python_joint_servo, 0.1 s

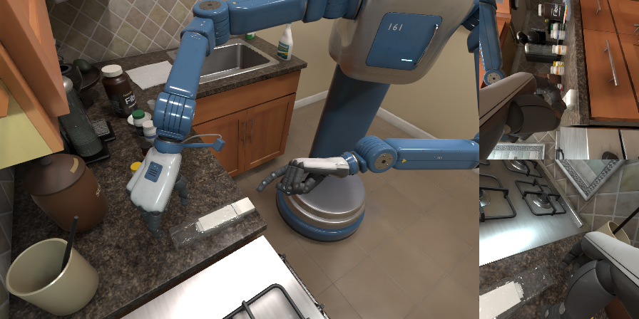R joints 80 59 -89 70 71 -53 31, 877 -598 78, -8 1 -100, 97 -23 -8, 55, tips 21 14 177, 21 119 178, 9 62 106, -14 57 94, -30 56 85. L joints 55 10 -76 87 41 -26 -36, 752 -305 58, 69 -36 -63, 25 93 -25, 0, tips 47 -111 134, 41 -156 172, 8 -57 91, -14 -53 83, -31 -53 77. Torso joints 463. Camera 1181 -356 642, -69 -15 -70, -23 97 2
right.servo_j([1.403, 1.030, -1.550, 1.221, 1.238, -0.919, 0.540])
right.gripper.move(0.055)
right.move_thumb(0.021, 0.014, 0.177)
right.move_index(0.021, 0.119, 0.178)
right.move_middle(0.009, 0.062, 0.106)
right.move_ring(-0.014, 0.057, 0.094)
right.move_little(-0.030, 0.056, 0.085)
left.servo_j([0.967, 0.178, -1.327, 1.525, 0.714, -0.445, -0.628])
left.gripper.move(0.000)
left.move_thumb(0.047, -0.111, 0.134)
left.move_index(0.041, -0.156, 0.172)
left.move_middle(0.008, -0.057, 0.091)
left.move_ring(-0.014, -0.053, 0.083)
left.move_little(-0.031, -0.053, 0.077)
torso.move(0.463)

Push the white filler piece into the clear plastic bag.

right.servo_j([1.384, 1.020, -1.549, 1.202, 1.236, -0.899, 0.537])
right.move_middle(0.009, 0.062, 0.105)
right.move_ring(-0.014, 0.057, 0.093)
right.move_little(-0.030, 0.056, 0.084)
left.servo_j([0.959, 0.174, -1.337, 1.502, 0.715, -0.422, -0.638])
left.move_middle(0.007, -0.056, 0.092)
left.move_little(-0.031, -0.053, 0.078)
